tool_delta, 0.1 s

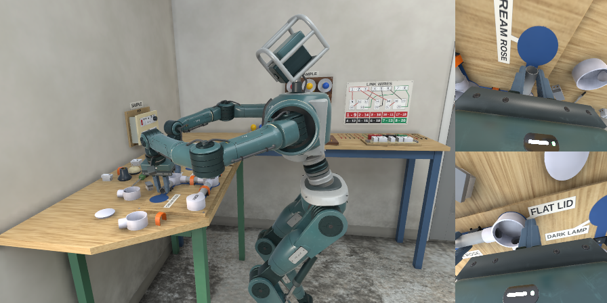R -228 397 1093, 0 100 2, 20 -2 98, 0. L -257 394 941, 4 98 21, -98 0 18, 23. Base. Camera 1277, -1 26 96, 100 4 0

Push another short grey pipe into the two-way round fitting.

R499498500503500499500 L497500501500497501478
